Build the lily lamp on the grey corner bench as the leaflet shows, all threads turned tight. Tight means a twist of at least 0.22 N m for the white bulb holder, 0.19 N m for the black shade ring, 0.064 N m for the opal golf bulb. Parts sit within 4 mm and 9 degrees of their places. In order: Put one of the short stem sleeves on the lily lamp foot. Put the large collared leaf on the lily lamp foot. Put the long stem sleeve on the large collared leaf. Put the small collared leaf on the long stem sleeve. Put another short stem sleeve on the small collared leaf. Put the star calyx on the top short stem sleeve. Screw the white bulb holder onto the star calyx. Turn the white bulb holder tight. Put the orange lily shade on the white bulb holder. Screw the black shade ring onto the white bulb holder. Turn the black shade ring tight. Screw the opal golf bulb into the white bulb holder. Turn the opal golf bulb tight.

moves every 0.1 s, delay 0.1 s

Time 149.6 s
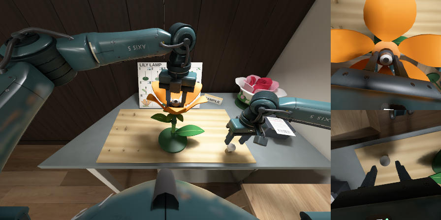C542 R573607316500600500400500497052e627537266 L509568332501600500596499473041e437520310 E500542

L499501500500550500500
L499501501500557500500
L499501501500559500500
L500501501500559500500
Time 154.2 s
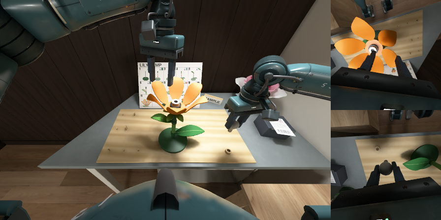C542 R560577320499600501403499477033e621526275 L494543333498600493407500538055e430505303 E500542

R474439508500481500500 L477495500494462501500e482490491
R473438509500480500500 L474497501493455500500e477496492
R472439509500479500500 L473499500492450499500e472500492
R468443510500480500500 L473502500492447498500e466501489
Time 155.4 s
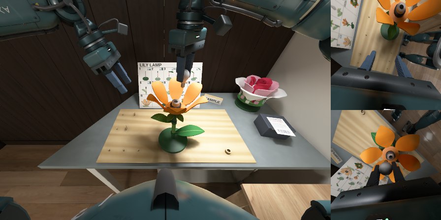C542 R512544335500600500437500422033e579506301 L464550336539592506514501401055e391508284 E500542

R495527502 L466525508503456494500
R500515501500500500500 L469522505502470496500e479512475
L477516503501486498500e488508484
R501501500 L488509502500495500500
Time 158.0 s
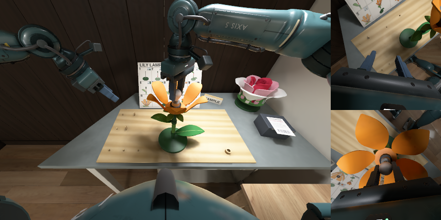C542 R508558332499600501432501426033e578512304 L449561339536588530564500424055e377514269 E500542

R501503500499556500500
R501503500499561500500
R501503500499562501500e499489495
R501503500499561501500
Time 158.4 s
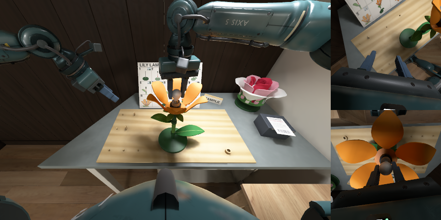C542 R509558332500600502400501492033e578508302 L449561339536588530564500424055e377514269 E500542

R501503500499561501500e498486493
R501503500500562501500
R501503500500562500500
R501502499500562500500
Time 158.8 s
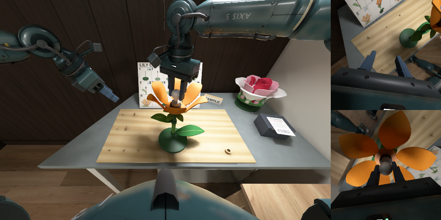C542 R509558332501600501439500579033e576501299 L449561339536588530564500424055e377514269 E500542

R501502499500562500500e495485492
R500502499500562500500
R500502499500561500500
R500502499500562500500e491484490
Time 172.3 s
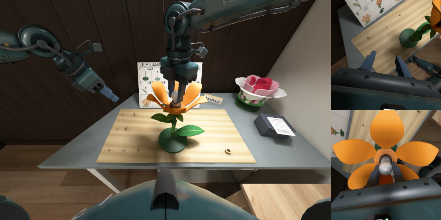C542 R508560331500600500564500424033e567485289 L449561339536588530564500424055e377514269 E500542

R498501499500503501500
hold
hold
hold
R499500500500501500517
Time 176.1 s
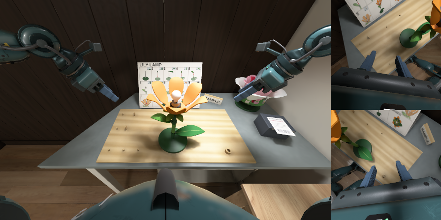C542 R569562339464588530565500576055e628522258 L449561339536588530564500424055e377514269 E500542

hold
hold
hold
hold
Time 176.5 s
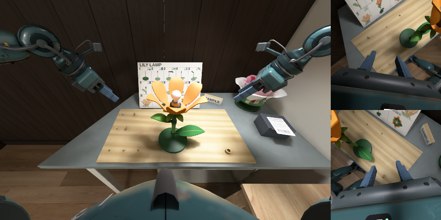C542 R569562339464588530565500576055e628522258 L449561339536588530564500424055e377514269 E500542

done
